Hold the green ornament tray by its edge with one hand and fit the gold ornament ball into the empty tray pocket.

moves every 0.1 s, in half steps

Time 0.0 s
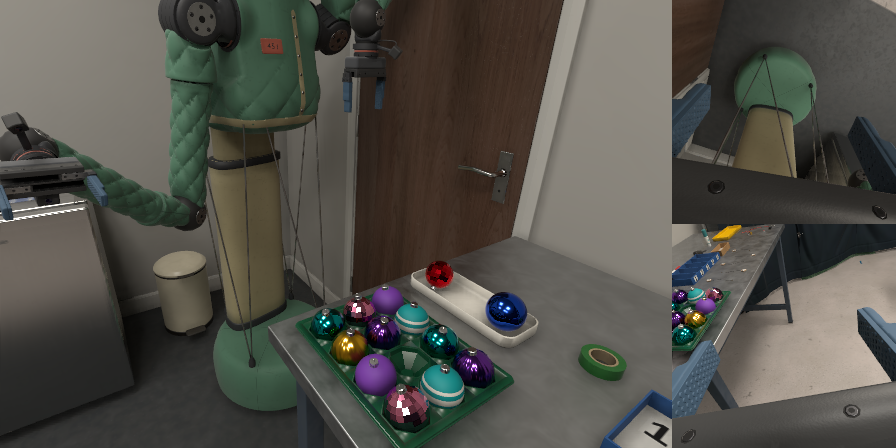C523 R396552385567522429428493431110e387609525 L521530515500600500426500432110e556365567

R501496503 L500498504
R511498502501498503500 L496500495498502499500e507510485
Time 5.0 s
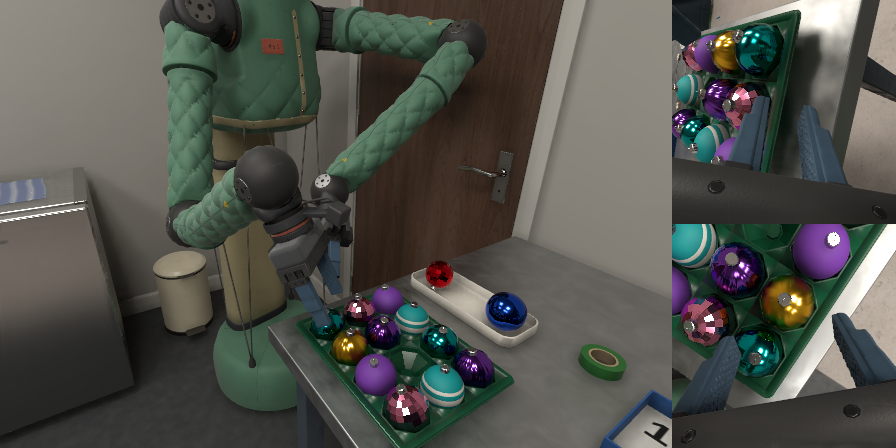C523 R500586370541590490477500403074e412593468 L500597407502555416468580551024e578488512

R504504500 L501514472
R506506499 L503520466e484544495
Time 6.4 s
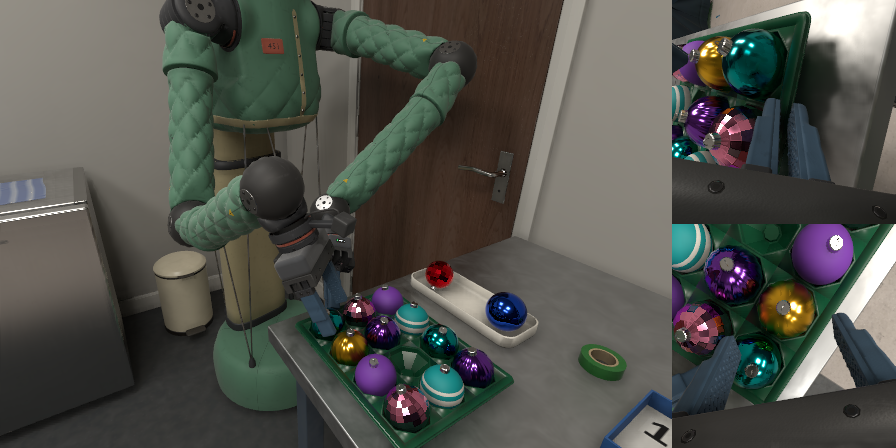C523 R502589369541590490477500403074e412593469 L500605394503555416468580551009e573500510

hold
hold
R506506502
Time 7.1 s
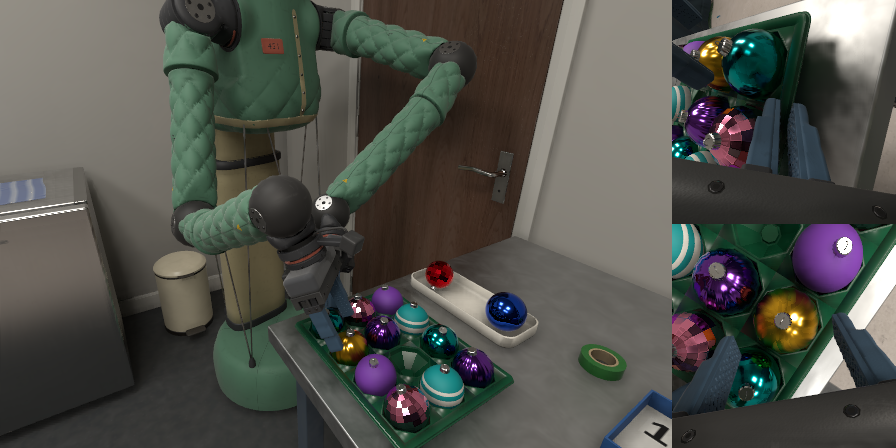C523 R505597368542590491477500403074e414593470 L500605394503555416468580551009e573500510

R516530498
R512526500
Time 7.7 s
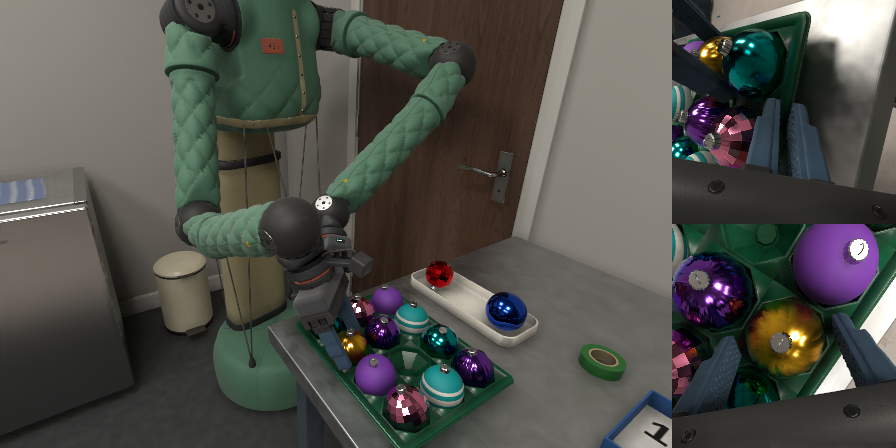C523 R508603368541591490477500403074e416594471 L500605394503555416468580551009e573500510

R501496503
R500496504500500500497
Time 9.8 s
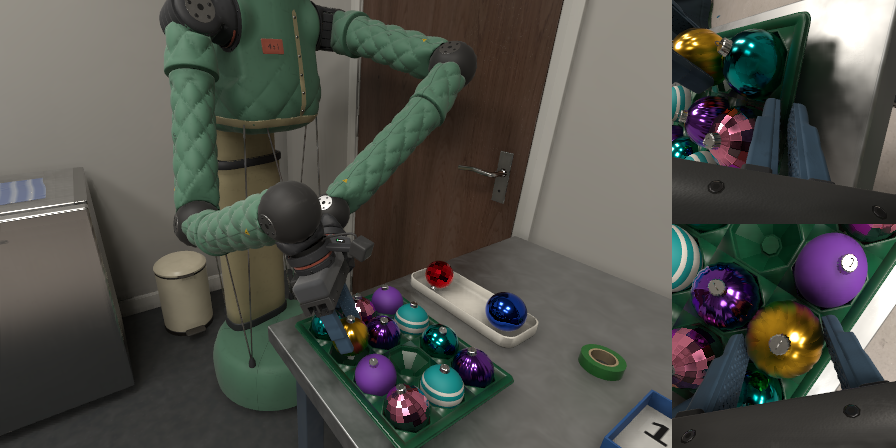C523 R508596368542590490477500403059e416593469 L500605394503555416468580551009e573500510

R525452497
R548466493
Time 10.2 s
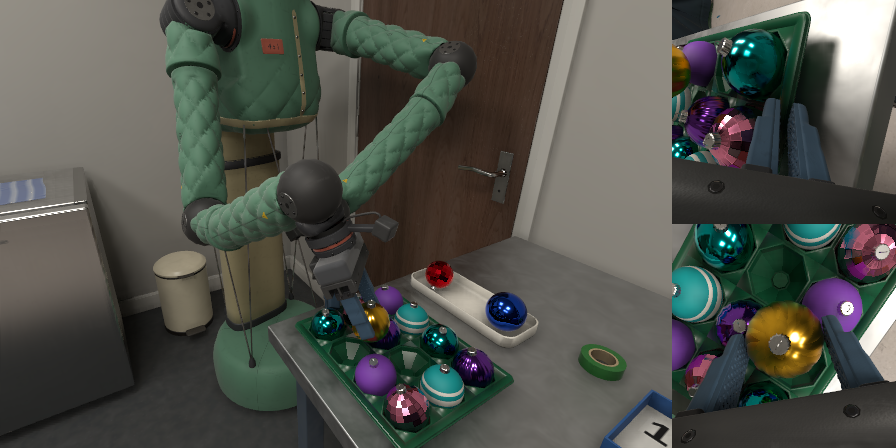C523 R515589366542590490477500403059e424589464 L500605394503555416468580551009e573500510

R577500488e559468471
R559514490499500502500
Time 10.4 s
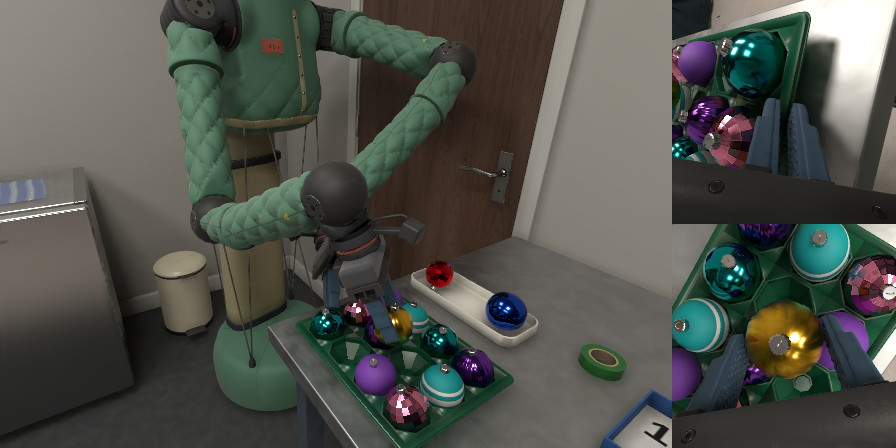C523 R525589364542590491477500403059e430586462 L500605394503555416468580551009e573500510

R539526494
R517536499
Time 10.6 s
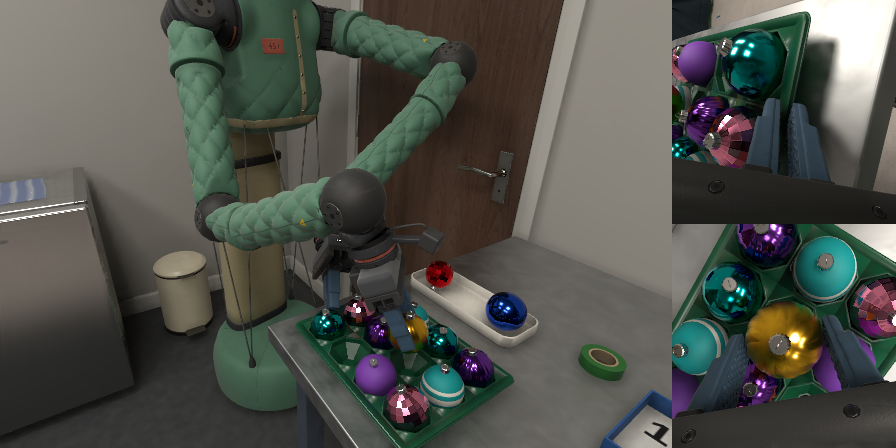C523 R530593362541591490477500403059e433585461 L500605394503555416468580551009e573500510

R506536502
R501528503
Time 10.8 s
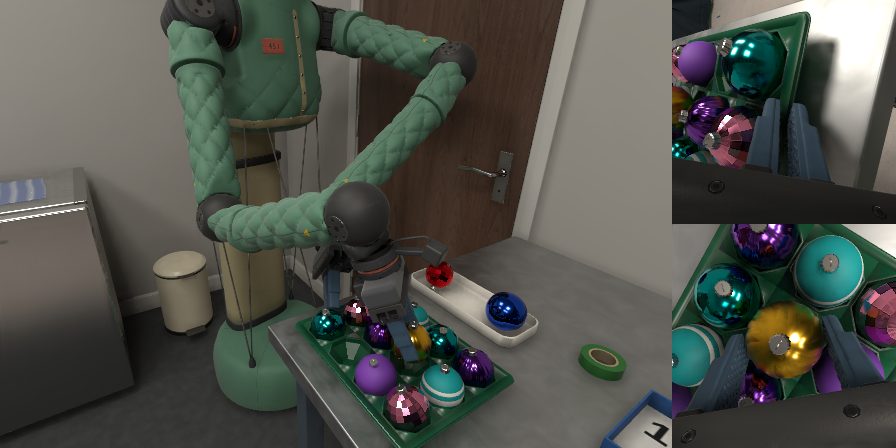C523 R531596362541591490477500403059e433586462 L500605394503555416468580551009e573500510

R500516504
R501506503
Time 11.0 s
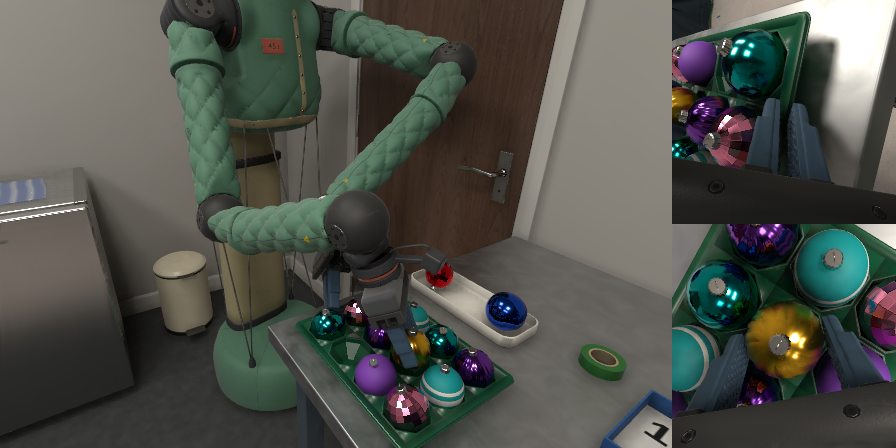C523 R531599362541591490478500403059e433586463 L500605394503555416468580551009e573500510

hold
hold
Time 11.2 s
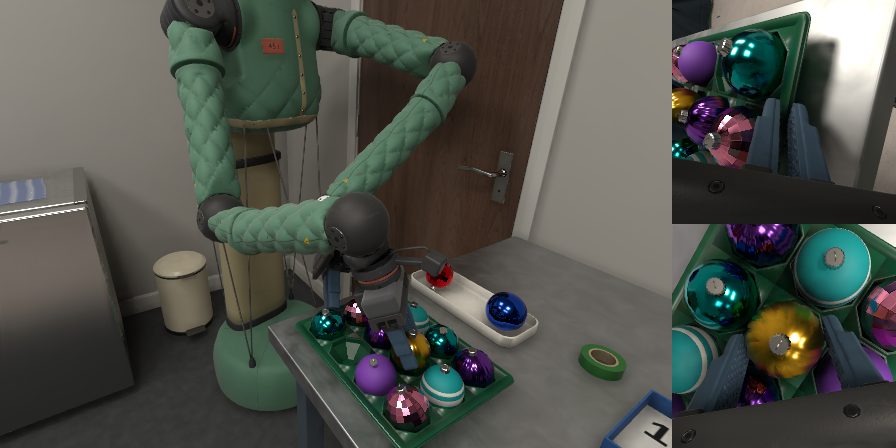C523 R531600362541591490477500403059e433586463 L500605394503555416468580551009e573500510

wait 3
R498496503
hold
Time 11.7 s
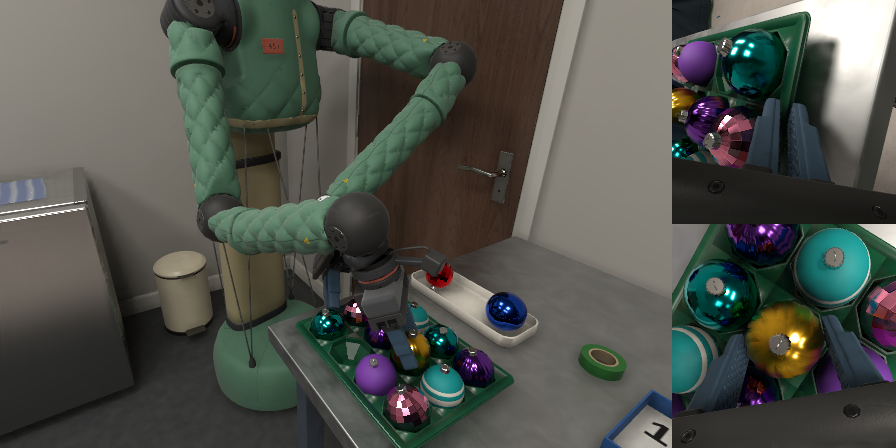C523 R531600362541591490477500403059e433586463 L500605394503555416468580551009e573500510

hold
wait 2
R501500503
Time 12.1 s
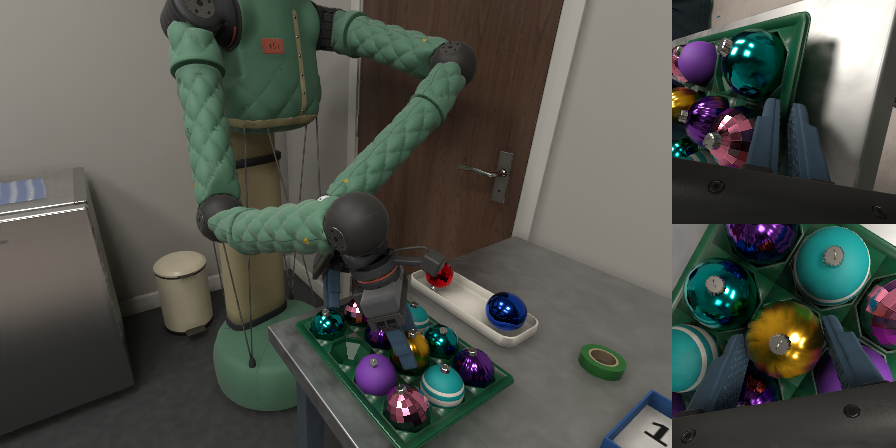C523 R531600362541591490477500403059e433586463 L500605394503555416468580551009e573500510

R501504503
R501506503
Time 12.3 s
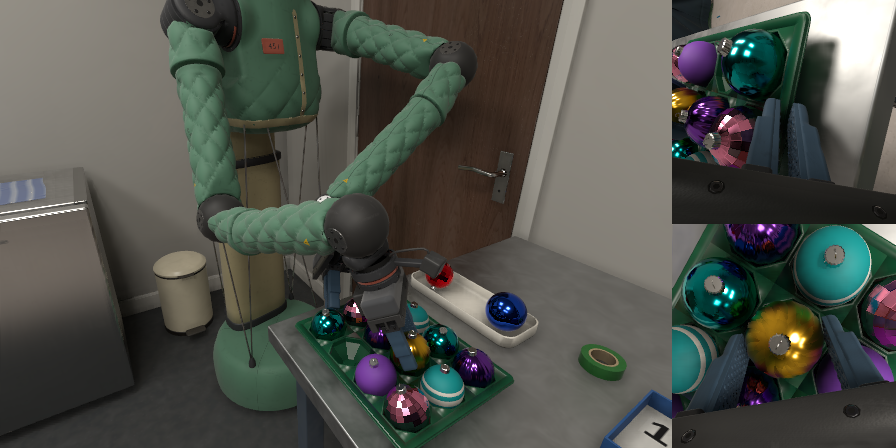C523 R531600362541591490477500403059e433587463 L500605394503555416468580551009e573500510

R501504503
R501504503
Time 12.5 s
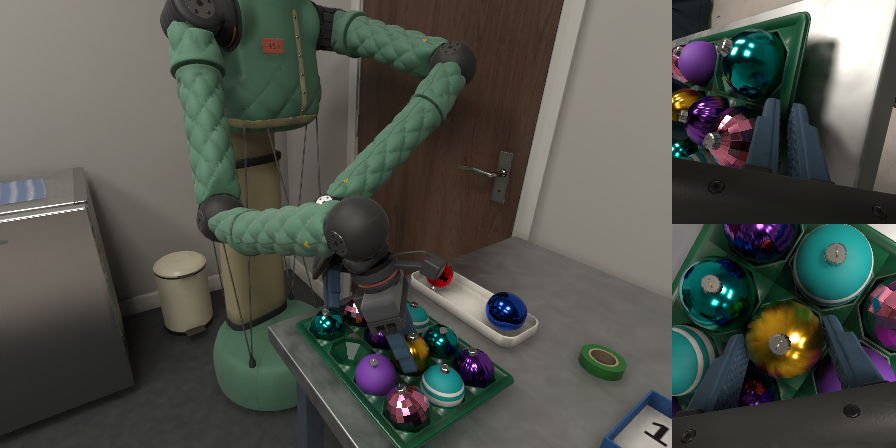C523 R531601362541591490477500403059e433587464 L500605394503555416468580551009e573500510

R501506503
R501506503
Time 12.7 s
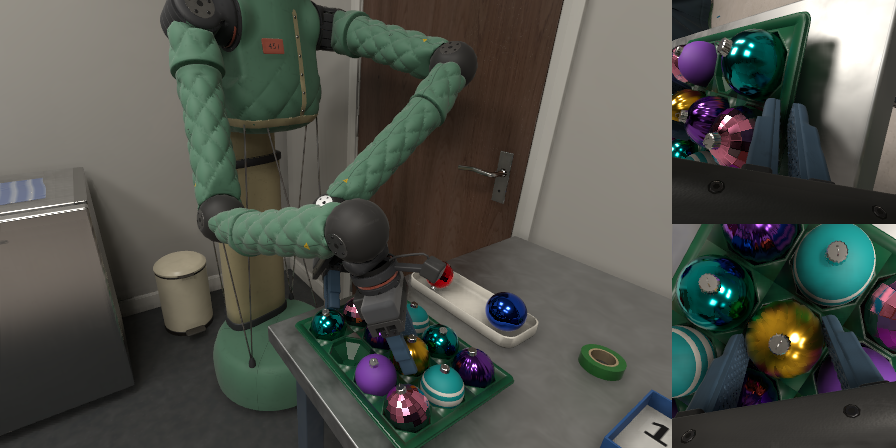C523 R531602362541591490477500403059e433587464 L500605394503555416468580551009e573500510

R501506503
R501504503
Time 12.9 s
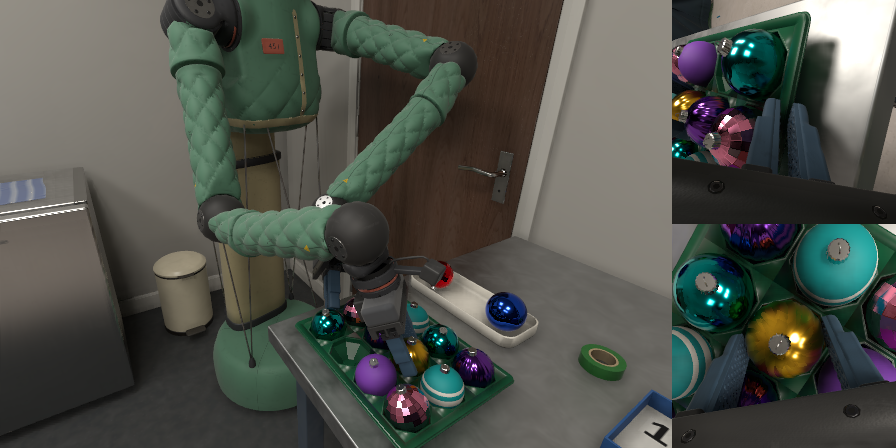C523 R531603362541591490477500403059e433587464 L500605394503555416468580551009e573500510

R499502502
R501496503 L501496503500500500500
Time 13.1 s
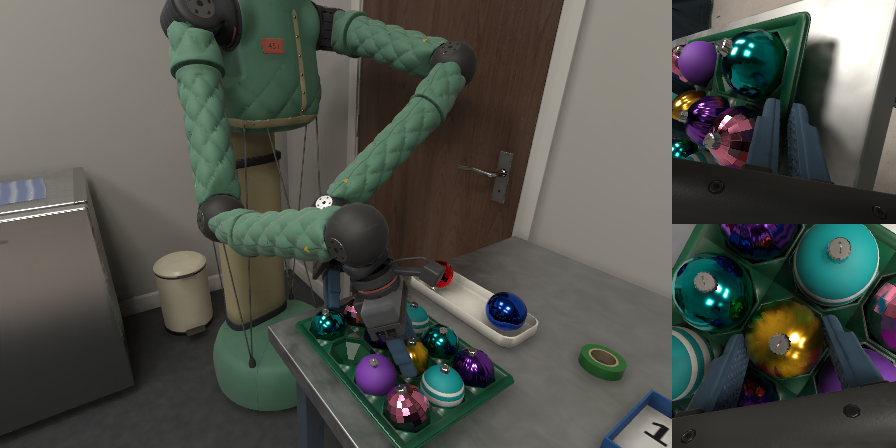C523 R531604362541591490477500403059e433587464 L500605394503554416468580551009e573500510

hold
R501496503
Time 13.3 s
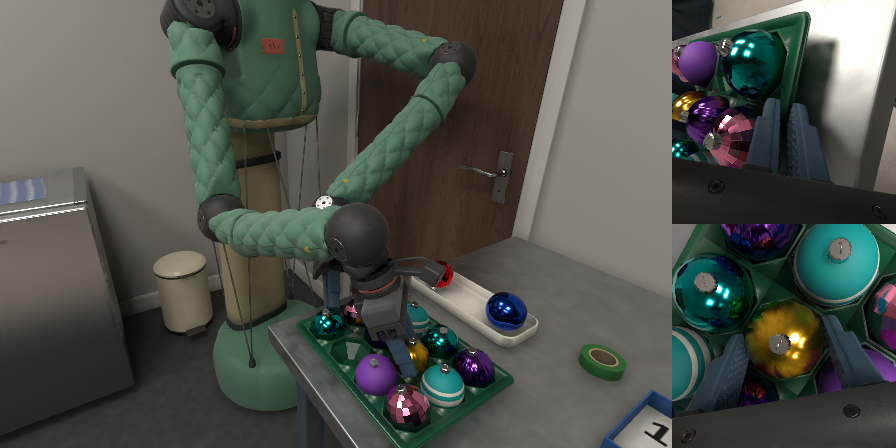C523 R531604362541591490477500403059e433587464 L500605394503554416469580551009e573500510

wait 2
R498496503
R498496503500500500514
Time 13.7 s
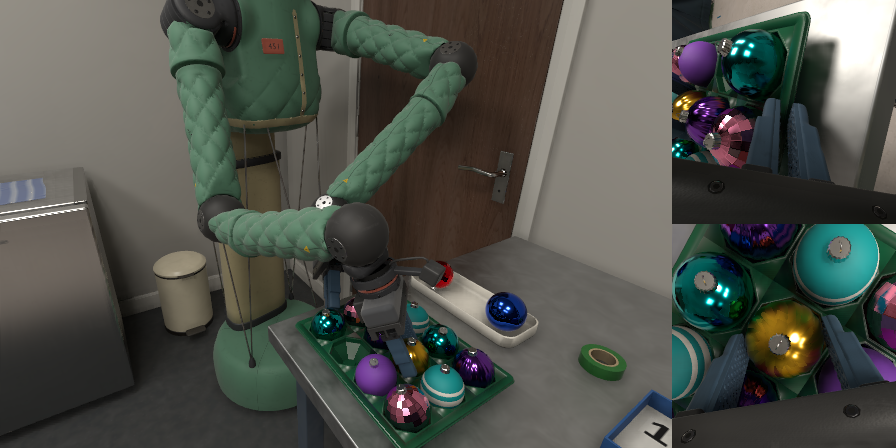C523 R531604362541591490477500403059e433587464 L500605394503554416469580551009e573500510

hold
hold
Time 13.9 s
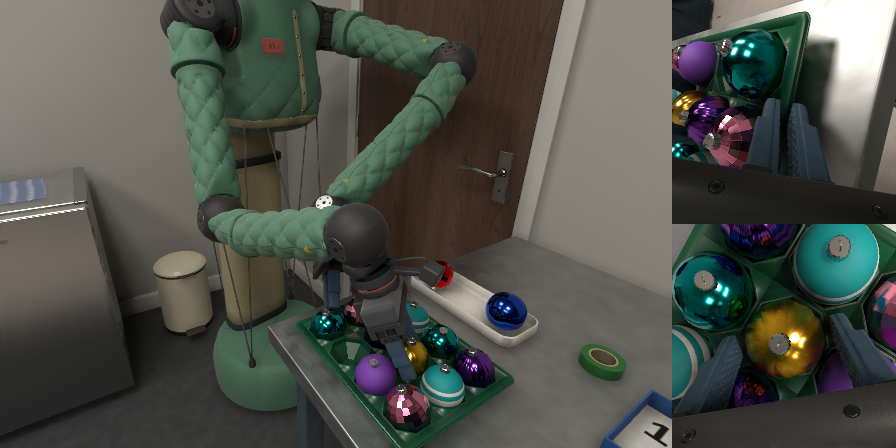C523 R531604362541591490477500403071e433587464 L501605394503554416469580551009e573500510

hold
R499492502
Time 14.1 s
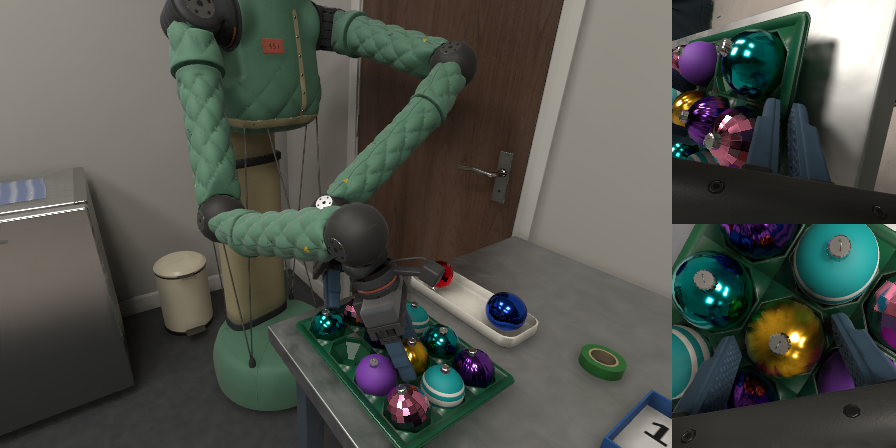C523 R531604362541591490477500403073e433587464 L501605394503554416469580551009e573500510

R495482504
R487468506
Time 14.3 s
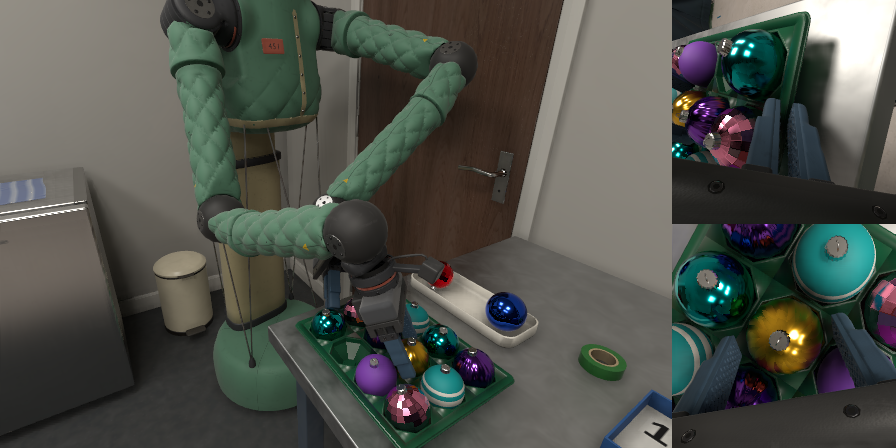C523 R530602363541591490477500403073e432587464 L501605394503554416469580551009e573500510

R478450508499500497500
R476436508498500492500 L500496504500500500515
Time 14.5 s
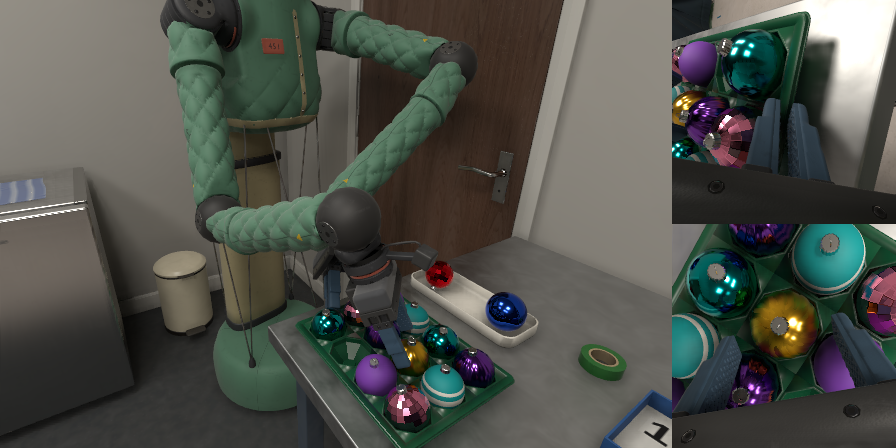C523 R528598363542590490477500403073e431587464 L501605394503554416469580551009e573500510

R478428508496500483500
R480426509495500475500e490508508
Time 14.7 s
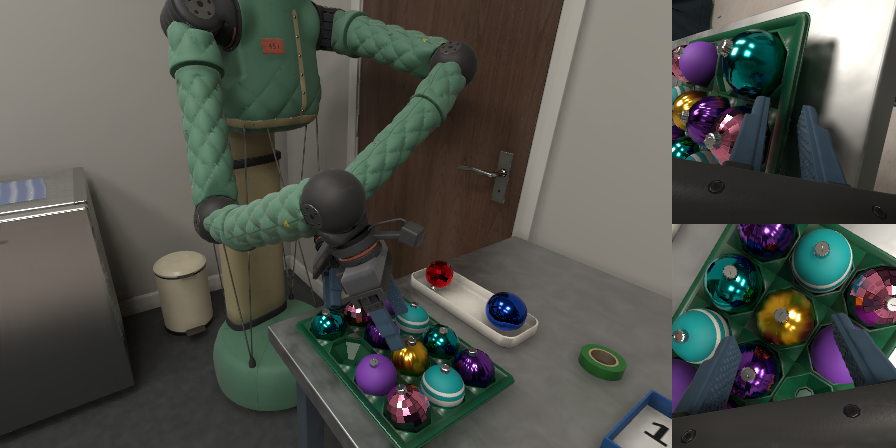C523 R525589364549587489477500403073e430588465 L501605394503554416469580551024e574500510

R483424508493500467500e487512516
R481422507492498461500
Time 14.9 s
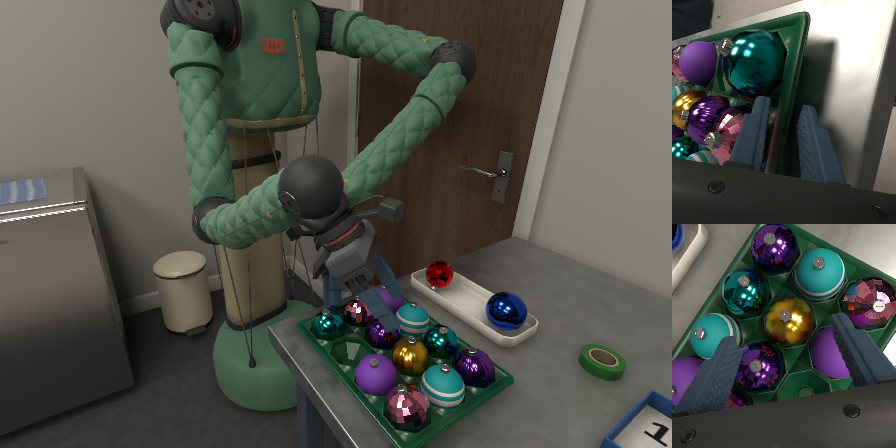C523 R523581364559579486477500403073e428590467 L501605394503554416469580551024e574500510

R484422506492498461500 L499492509
R484428506491500466500 L500486519
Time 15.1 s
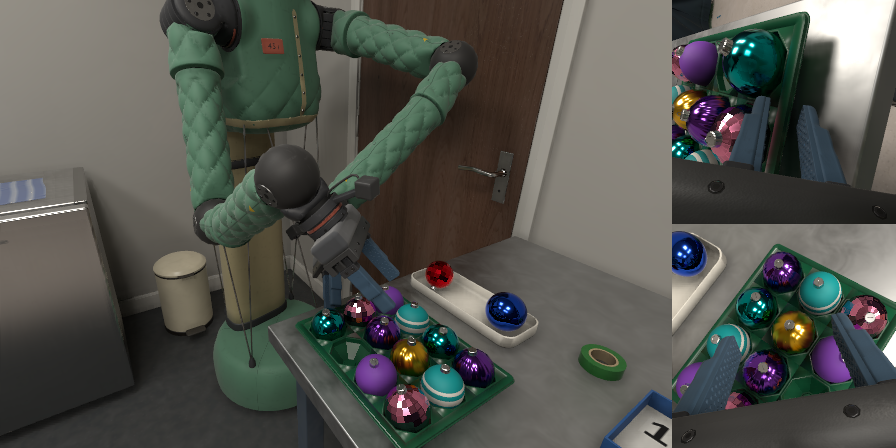C523 R521573365570570484478500402073e427592471 L500604395503554416469580551024e574500510

R490444505493500474500 L498476532
R494464506496500483500 L498466544
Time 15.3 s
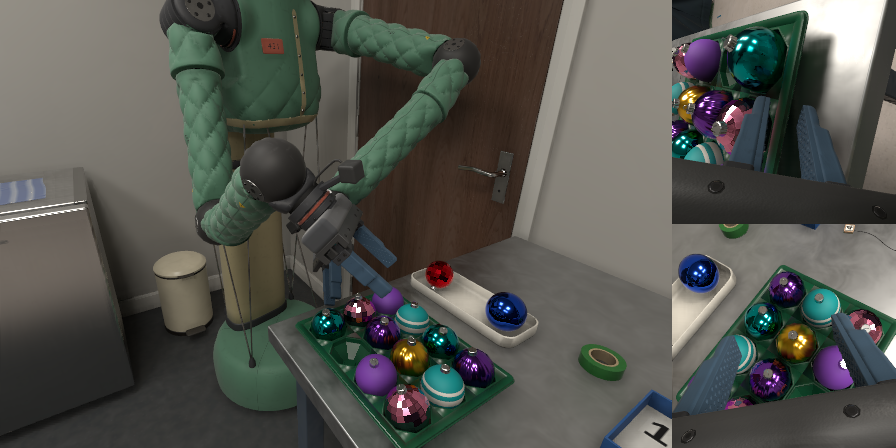C523 R521569365574565483478500402073e427593473 L500603398503555416469580551024e576498512

R496480502498500492500 L497454556e525470514
L497448560e526462515
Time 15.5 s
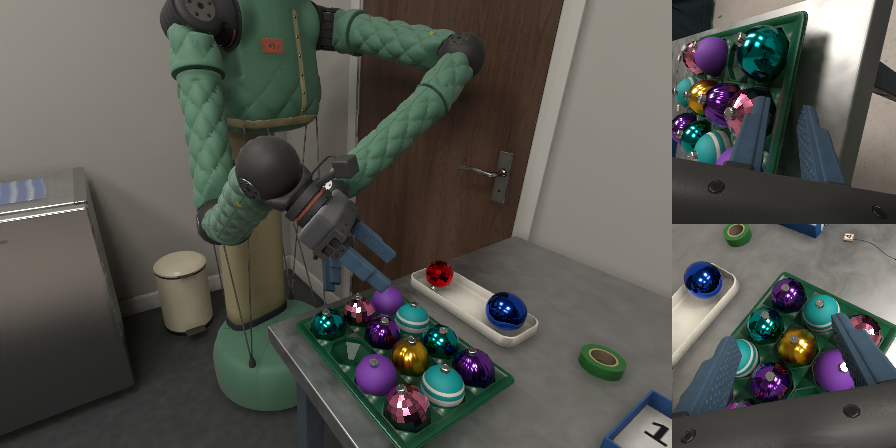C523 R520567365577562482478500403073e428594474 L500597405503554416468580551024e579495513

L497446560e529464518
L496450554e527472520
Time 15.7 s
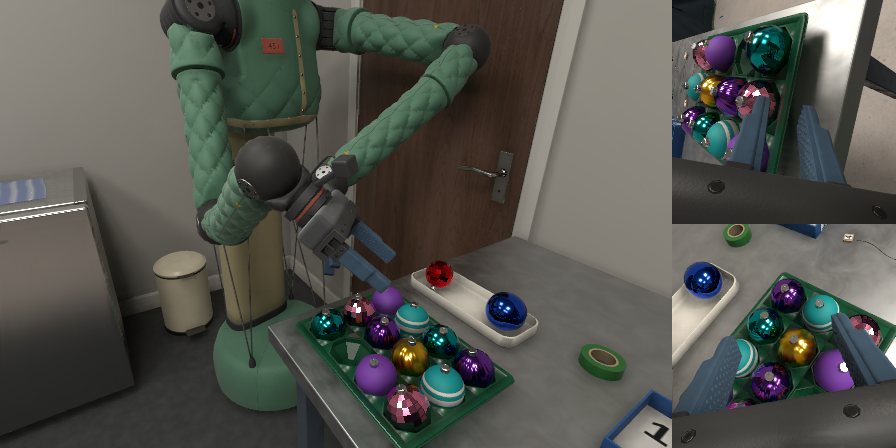C523 R520567365577562482478500402073e428594474 L500592411503554416469580551024e582490515

L497462541e519482515
L497474527e507486504
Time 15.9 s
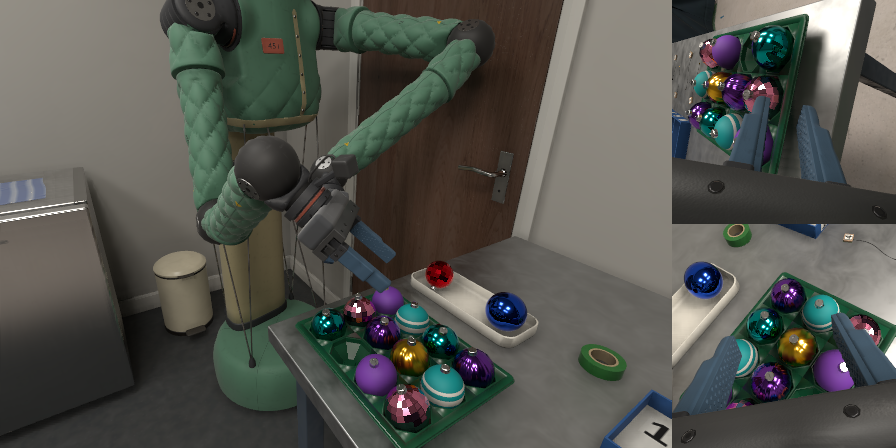C523 R520567365577562482478500402073e428593474 L500588415503554416469580551024e585488517

hold
hold
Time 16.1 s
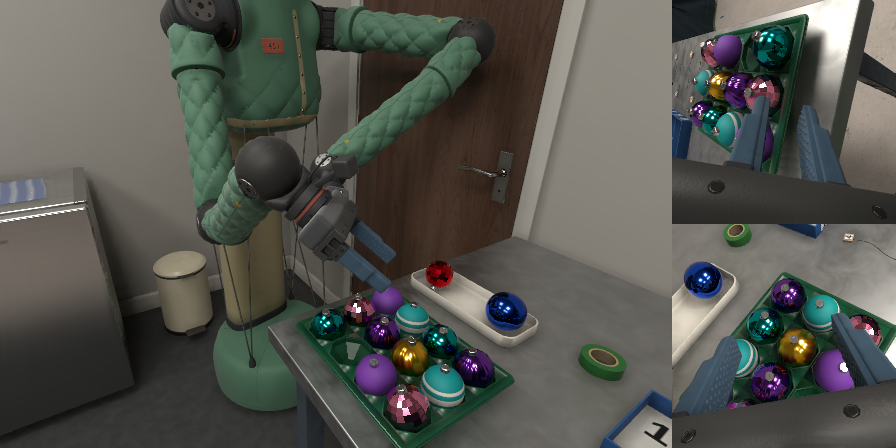C523 R520567365577562482478500402073e428593474 L500588415503554416469580551024e585486517

L501498503
hold
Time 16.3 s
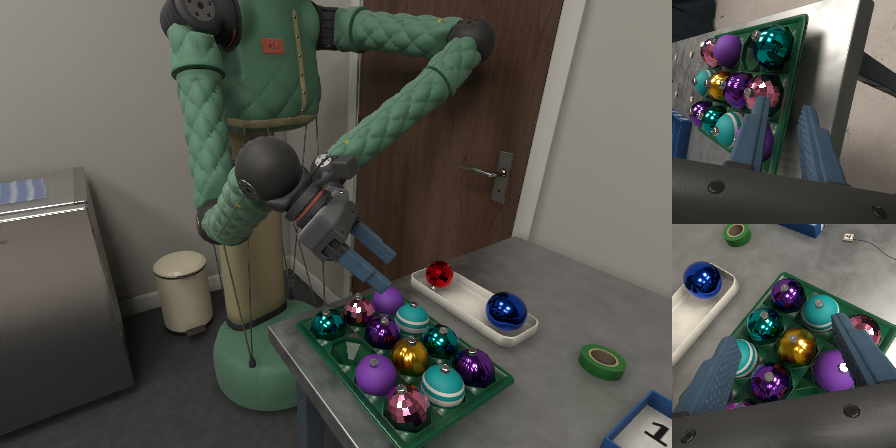C523 R520567365577562482478500402073e428593474 L500588415503555416469580551024e585486518

hold
R501496506 L501496506
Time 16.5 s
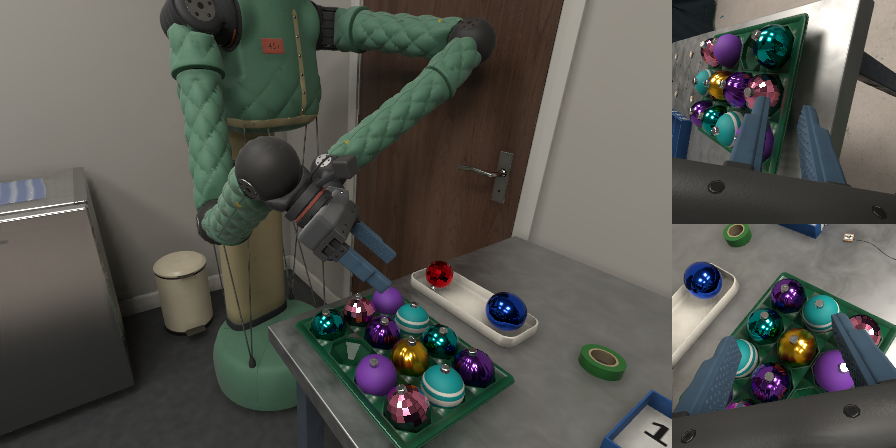C523 R520567365577562482478500402073e428593474 L500588415503554416469580551024e585486518

hold
L501496503
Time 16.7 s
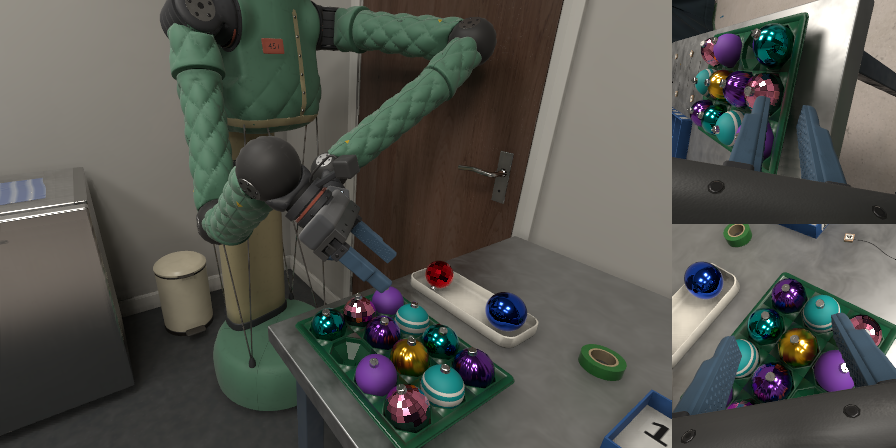C523 R520567365577562482478500403073e428594474 L500588416503554416469580551024e586486518

R501496503
hold
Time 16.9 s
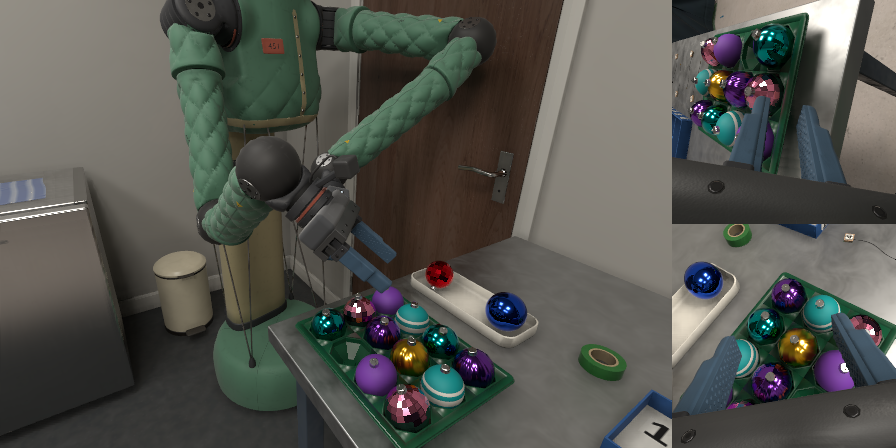C523 R520567365577562482478500403073e428594474 L500588415503555416469580551024e586486518

hold
hold
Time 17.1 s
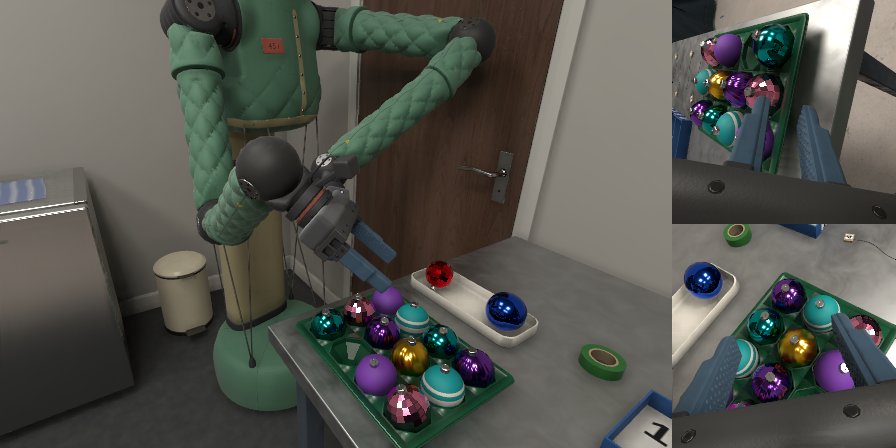C523 R520567365577562482478500403073e428594474 L500588415503555416469580551024e586486518

hold
hold
